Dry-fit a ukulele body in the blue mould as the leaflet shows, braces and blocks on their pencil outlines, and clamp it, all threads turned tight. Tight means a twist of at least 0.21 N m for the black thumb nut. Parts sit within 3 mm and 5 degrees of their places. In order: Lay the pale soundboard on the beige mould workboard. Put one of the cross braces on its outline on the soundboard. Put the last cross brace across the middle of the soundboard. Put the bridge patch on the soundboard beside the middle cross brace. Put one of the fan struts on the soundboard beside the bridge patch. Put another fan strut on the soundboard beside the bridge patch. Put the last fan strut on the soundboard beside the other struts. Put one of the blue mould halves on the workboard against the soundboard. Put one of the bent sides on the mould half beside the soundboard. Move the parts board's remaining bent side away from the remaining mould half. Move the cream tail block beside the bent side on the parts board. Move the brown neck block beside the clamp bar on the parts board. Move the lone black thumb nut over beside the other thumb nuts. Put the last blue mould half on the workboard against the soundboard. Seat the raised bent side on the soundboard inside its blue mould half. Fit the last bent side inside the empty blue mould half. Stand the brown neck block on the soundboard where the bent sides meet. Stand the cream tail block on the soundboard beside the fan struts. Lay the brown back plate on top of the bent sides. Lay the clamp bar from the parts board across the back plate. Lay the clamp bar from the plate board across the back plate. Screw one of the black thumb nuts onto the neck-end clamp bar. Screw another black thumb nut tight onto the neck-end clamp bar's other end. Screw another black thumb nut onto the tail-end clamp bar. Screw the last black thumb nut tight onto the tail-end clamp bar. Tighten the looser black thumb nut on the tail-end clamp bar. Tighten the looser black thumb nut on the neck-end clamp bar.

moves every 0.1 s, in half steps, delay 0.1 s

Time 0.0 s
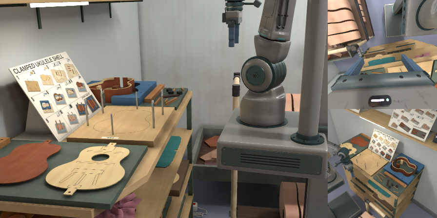C516 R568544616500600500469500405110e592463534

hold
B499500503
B498500512
B496500526
B494500539
B492500550
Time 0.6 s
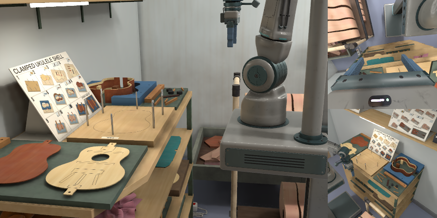C516 R564544614500600500475500403110e594463534

R498500499 B491499558
B490499566
B489499571
B488499575
B488499576
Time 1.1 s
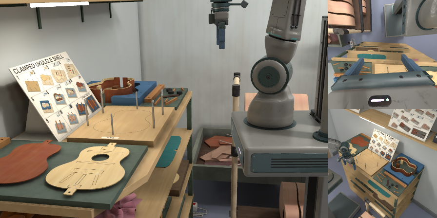C516 R550544603500600500500500400110e599463533

B488499576
B488499573
B489499569
B490499562
B492499553
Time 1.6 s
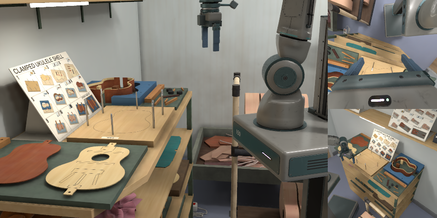C516 R540544588500600500527500404110e605463534

B493499542
B495500531
B497500520
R499500502 B498500508
R501500503 B494500497
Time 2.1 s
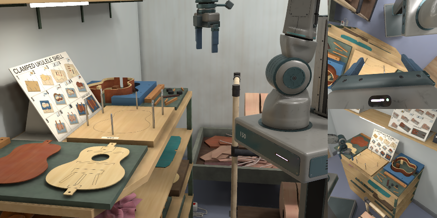C516 R537544582500600500537500407110e608463535

B485500488
B474500480
B464501472
B455501465
B447502461
